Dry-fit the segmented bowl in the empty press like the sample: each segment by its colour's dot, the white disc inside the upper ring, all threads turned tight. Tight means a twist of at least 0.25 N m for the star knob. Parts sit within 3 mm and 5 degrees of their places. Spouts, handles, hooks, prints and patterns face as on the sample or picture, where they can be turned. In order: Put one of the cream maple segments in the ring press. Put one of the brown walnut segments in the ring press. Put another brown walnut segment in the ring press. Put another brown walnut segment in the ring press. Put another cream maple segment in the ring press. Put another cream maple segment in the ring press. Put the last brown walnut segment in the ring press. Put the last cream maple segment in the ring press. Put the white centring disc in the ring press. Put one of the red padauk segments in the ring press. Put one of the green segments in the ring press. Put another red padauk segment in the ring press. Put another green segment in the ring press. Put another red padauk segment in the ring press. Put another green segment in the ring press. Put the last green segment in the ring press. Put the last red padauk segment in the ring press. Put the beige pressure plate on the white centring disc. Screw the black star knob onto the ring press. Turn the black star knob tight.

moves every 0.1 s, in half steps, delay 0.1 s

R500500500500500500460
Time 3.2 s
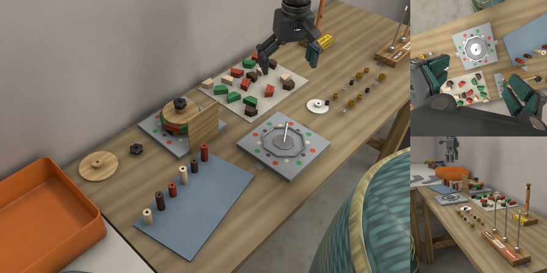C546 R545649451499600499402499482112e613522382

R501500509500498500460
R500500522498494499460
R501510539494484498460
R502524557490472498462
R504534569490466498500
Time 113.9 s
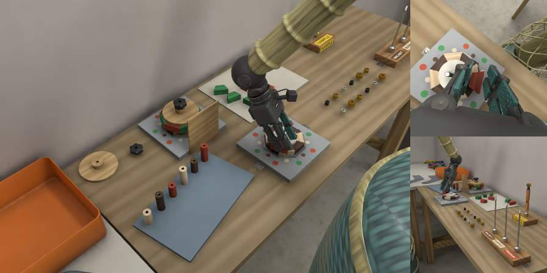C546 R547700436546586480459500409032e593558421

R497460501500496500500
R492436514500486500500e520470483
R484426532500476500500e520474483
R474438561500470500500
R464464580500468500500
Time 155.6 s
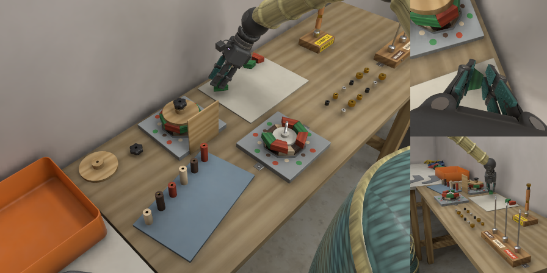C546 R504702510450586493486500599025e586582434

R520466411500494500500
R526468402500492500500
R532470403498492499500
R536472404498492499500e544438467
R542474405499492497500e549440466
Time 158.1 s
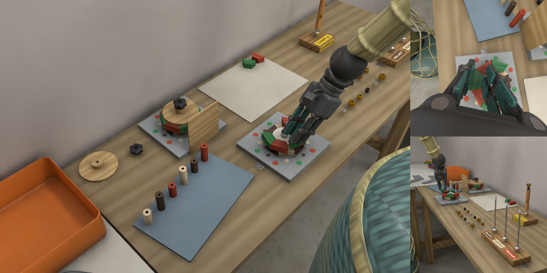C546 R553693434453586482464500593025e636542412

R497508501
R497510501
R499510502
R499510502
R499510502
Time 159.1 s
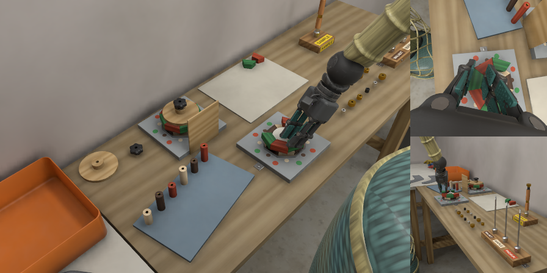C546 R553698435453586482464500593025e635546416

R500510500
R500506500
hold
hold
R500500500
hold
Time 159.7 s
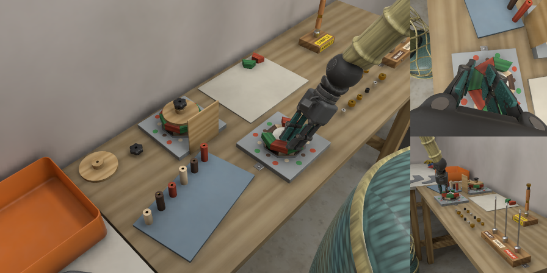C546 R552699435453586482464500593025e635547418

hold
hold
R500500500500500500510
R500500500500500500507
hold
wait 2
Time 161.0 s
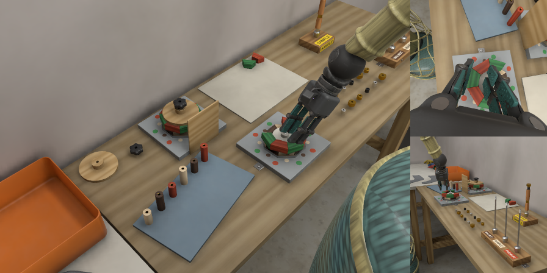C546 R552690437453586483466500594032e634540411

R484432584500516500500
R481460603500516500500
R479478613500516500500
R479494613500516500500
R479504613500516500500e471536542
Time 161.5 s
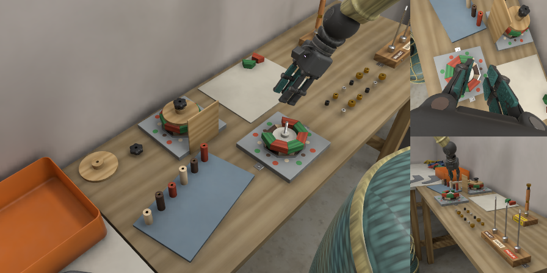C546 R548675460451587490480500598032e627535405

R479512613502516501500e471544548
R479518613502516501500
R477522610502516501500
R477524610502518501500
R479530611502518501500
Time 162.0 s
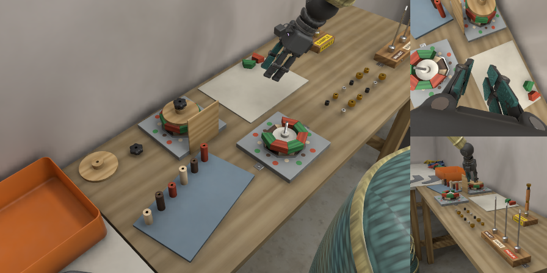C546 R542678490450587496495501600032e617546417

R480532609502516501500
R480536609502516501500
R478538608502518501500
R479542606504518502500
R479544606504518502500
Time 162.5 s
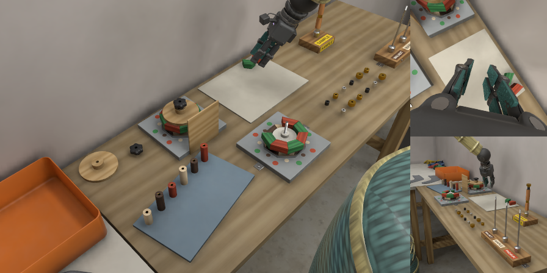C546 R537686519450587504510501599032e605564429

R478546604502516501500
R480550598502516501500
R484552580502514501500
R489550556503510499500
R495536528
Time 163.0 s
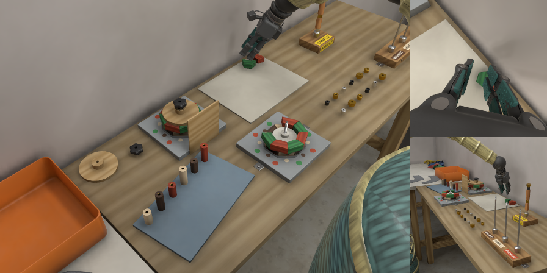C546 R532698546451587511524501597032e595590440

R499522508
R500510500
hold
hold
R500500500
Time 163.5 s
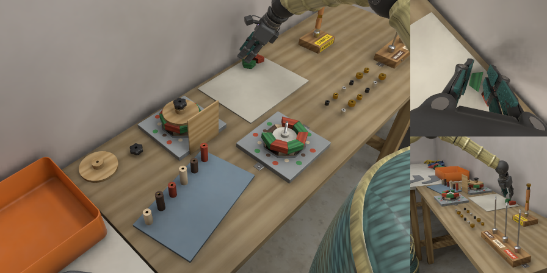C546 R531704549452587513526500597032e593597442

hold
R500504500
R500510500
R500512500
R503510499
R501508498
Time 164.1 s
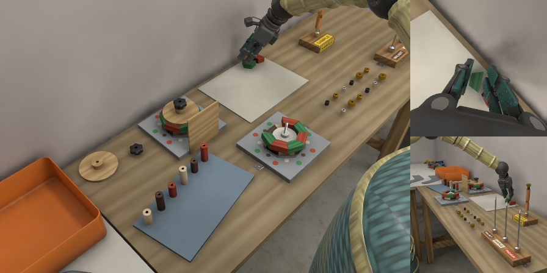C546 R531705550452587513526500597032e593598443

R500510500
R500510500
R500510500
hold
hold
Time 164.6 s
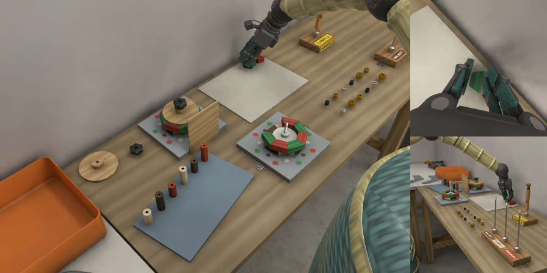C546 R531708550452587513526500597032e593599443

hold
R500500500500500500487
hold
hold
hold
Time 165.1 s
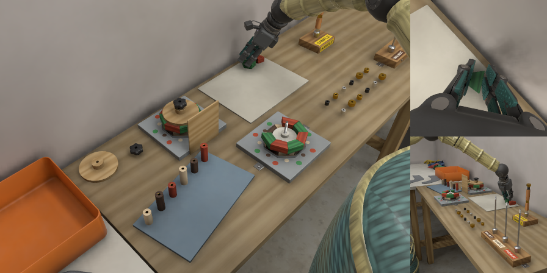C546 R531708550452587513526500597025e593600443

hold
hold
R500482500
R500464496
R503450477500496500500
R506450455500490500500
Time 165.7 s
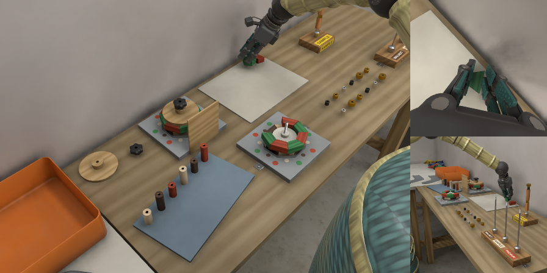C546 R531704549452587513526500597025e593597442

R510456430500484500500
R513468408498480499500
R515476398498478499500
R514480395498478499500
R514484395498478499500
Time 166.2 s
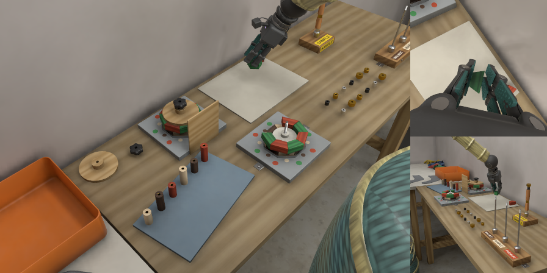C546 R534694527450587506510499599025e600576435

R513488393497476501500
R515490393497476501500
R515490393498476499500e540454473
R514490395496478498500e537456474
R513492393496478498500
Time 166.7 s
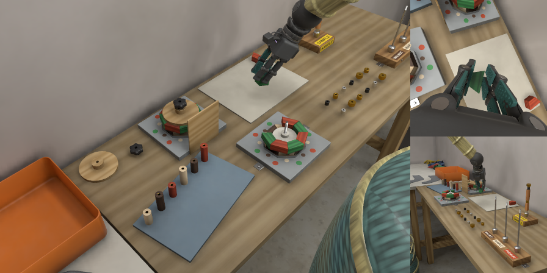C546 R538691499450586496489499599025e611560427

R512494394498478499500
R512496394498476499500
R514498395498476499500
R512500401498478499500
R510506420498484499500
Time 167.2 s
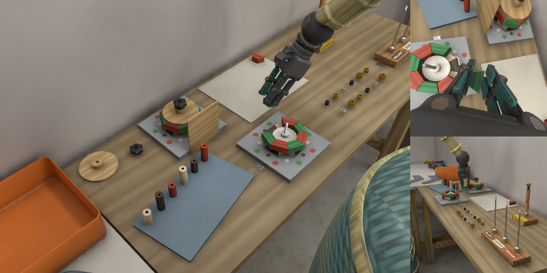C546 R542690470452587485470499595025e620550420

R508510445498490499500
R504514471
R502514490
R501510498
hold
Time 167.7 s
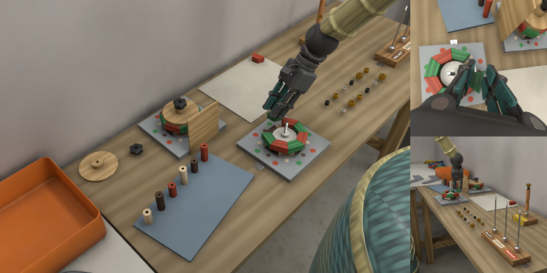C546 R543692460454587482464500593025e622548419

hold
R498498499
hold
hold
R500502500
R499506497
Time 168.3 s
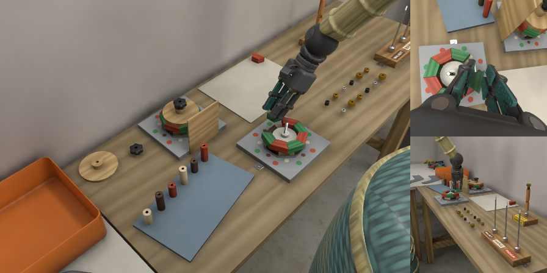C546 R543692460454587482464500593025e622548419

R500508496
R500510496
R501510498
R501510498
R502510496
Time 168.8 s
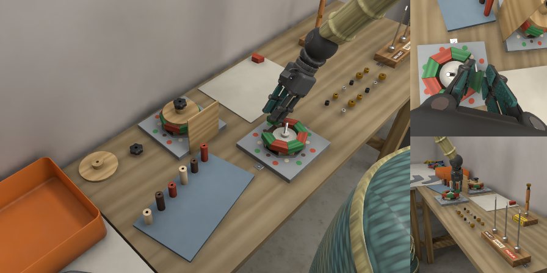C546 R543695459454587482464500593025e622549420

R500510496
R500510496
R501510498
R501510498
R501510498
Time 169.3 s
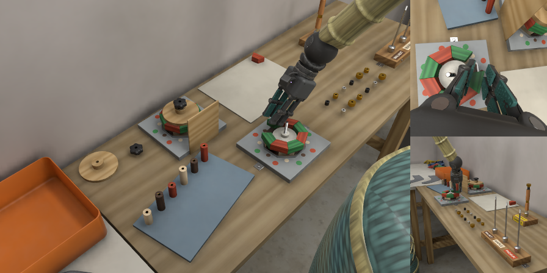C546 R543698459454587482464500593025e622551421

R501508498
hold
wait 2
R498500499
R497502501
R500504500
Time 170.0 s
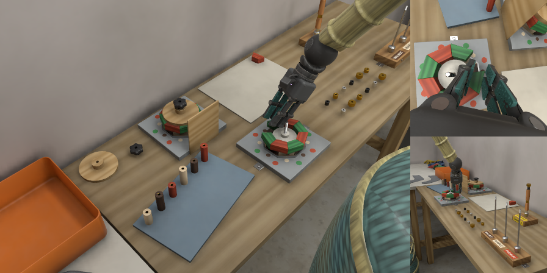C546 R543699458454587482464500593025e622552422

R500500500
hold
hold
hold
hold
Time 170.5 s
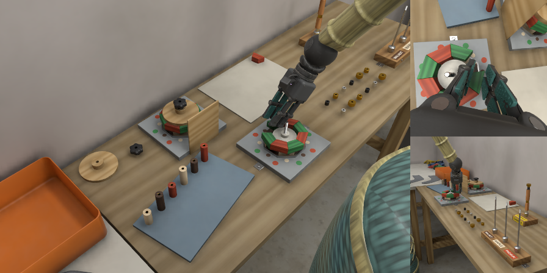C546 R543699459454587482464500593025e622552423

hold
R500500500500500500510
R500500500500500500507
hold
hold
hold
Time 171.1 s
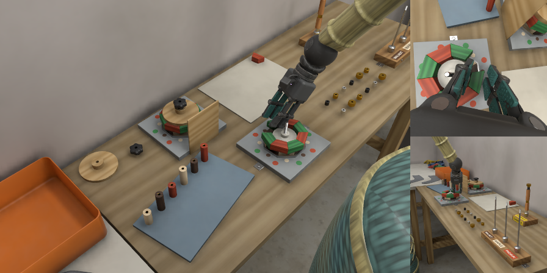C546 R543699459454587482464500593032e622552423

hold
R499484502
R499468508500504500500
R499466539502512501500
R498474571500522500500
R499486600500530500500
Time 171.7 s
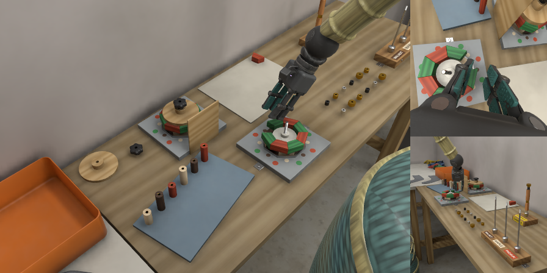C546 R543694464452587485469500595032e622550420

R497494610500534500500
R496500611502536501500
R497504610502536501500
R498506612502536501500
R497508614502536501500
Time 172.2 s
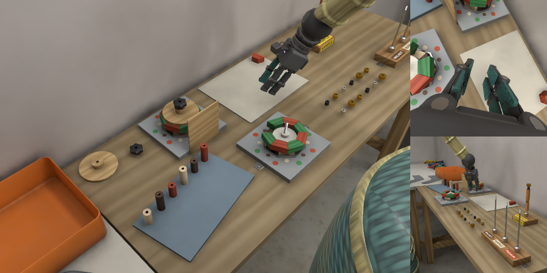C546 R543693493450587500501501600032e616554424

R496508611502536501500
R496510611503538499500
R495512611503538499500
R494512612502538501500
R496516613502536501500
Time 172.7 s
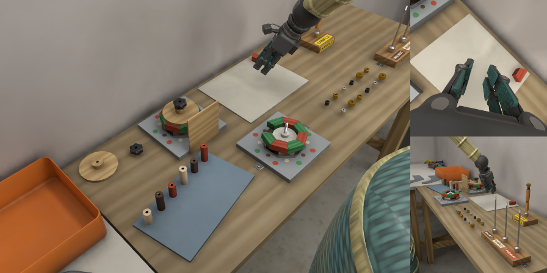C546 R542696524453587516534501594032e603565430

R495516611502536501500
R495518609503536499500
R494518606503536499500
R493520588504528500500
R494520565504518502500
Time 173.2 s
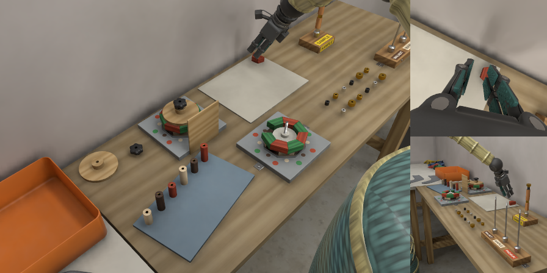C546 R540700553461587529561501579032e588584436

R499518534502510501500
R502514512
R501508503
hold
hold
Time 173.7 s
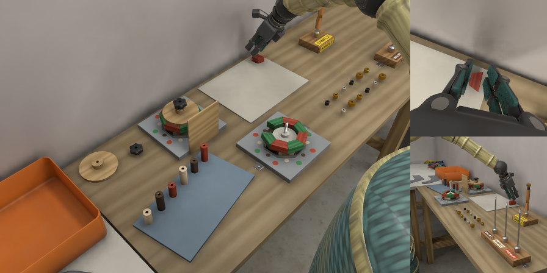C546 R540704559462587533566501575032e584594439

R501500498
R501500498
R500504500
R500508500
R500512500
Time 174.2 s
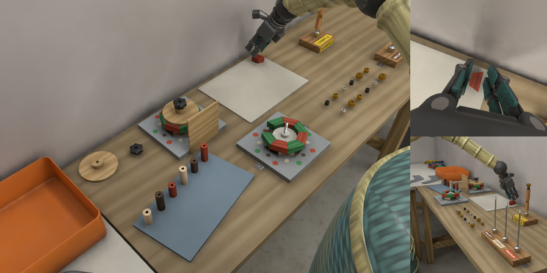C546 R540704559462587533566500575032e584594439

R500510500
R500510500
R500508500
R500510500
R500508500
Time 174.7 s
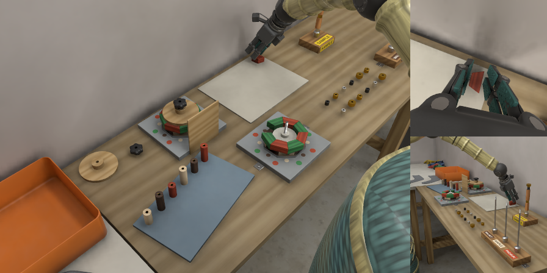C546 R540707560462587533566500575032e584596439

R500506500
hold
hold
hold
R500500500500502500487
hold
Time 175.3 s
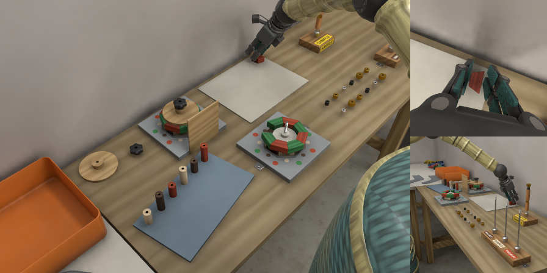C546 R540708560462587533566500575032e584597440

hold
hold
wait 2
R501478498
R500458496500498500500
R499440482500486500500
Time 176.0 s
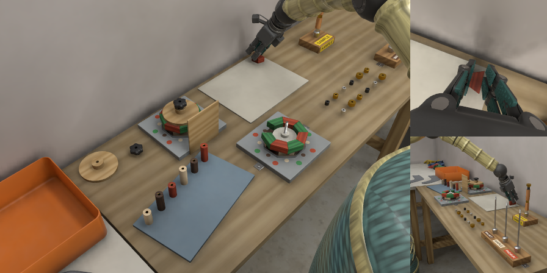C546 R540707560463587533567500574025e584596439

R500436465500476500500
R502446449500468500500
R499462435498464499500
R498474428498462499500
R497480425498460499500
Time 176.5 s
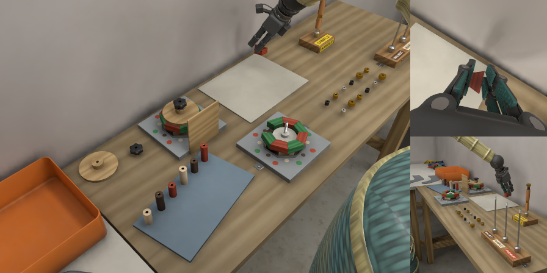C546 R540693549456586525549499587025e591581435

R499484426498460499500
R498488423497460501500
R498492423497460501500
R497492425498462499500
R497494425498462499500e532476492
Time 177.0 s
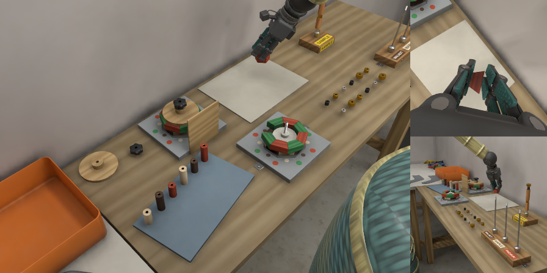C546 R540689529450586508515499599025e602570432

R496494422498460499500
R497496420498460499500
R496498422498460499500
R495498424498462499500
R495498424498462499500
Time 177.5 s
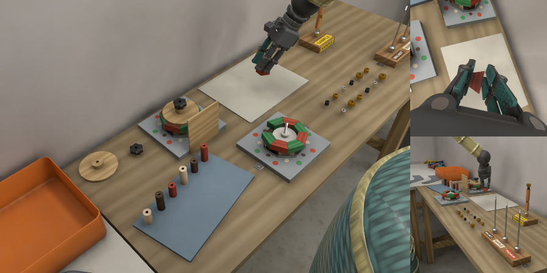C546 R539688509451587490480499598025e608563429

R496500422498460499500
R494500422498460499500
R494500422498460499500
R494502422498462499500
R493502423498462499500
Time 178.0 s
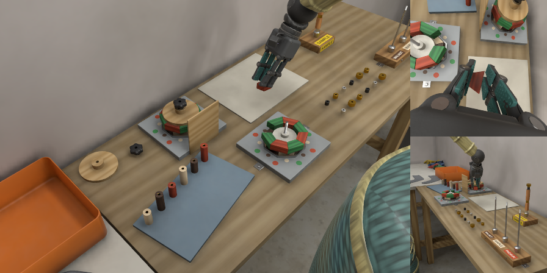C546 R538687488458587474446500584025e610559426

R493502423498460499500
R495504424498462499500
R494504422498462499500
R496504422500462500500
R495506424500462500500
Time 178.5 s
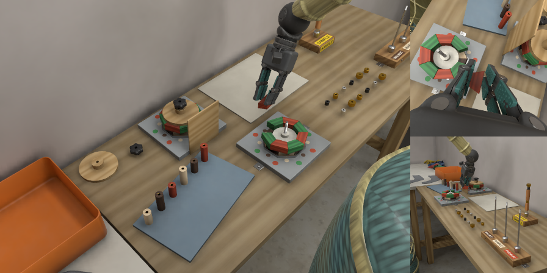C546 R537688467470587460421500561025e608555423

R496512433498470499500
R497516446498480499500
R500516470500490500500
R503512488
R503506499
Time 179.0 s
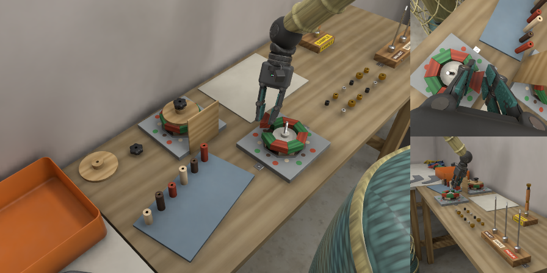C546 R536691452480587455409500540025e605553421

hold
hold
R498500499
hold
R500500500
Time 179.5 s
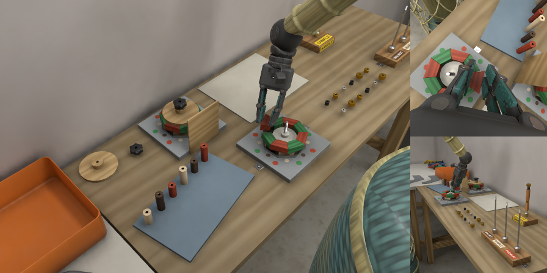C546 R536692452480587455409500540025e605554421

R500502500
R503506499
R503510497
R503510497
R503510499
R503510499
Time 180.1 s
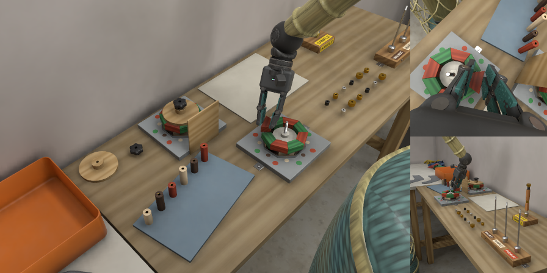C546 R537694451480587455409500540025e605554422

R501510498
R501510498
R503510499
R503510499
R503510499
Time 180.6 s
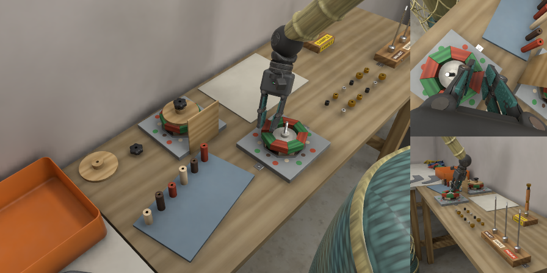C546 R537697451480587455409500540025e605556423

R501510498
R499508497
hold
R500500500
hold
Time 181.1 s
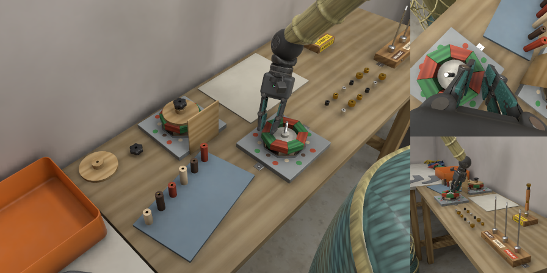C546 R538699451480587455409500540025e604557424

hold
R500500500500500500510
R500500500500500500507
hold
hold
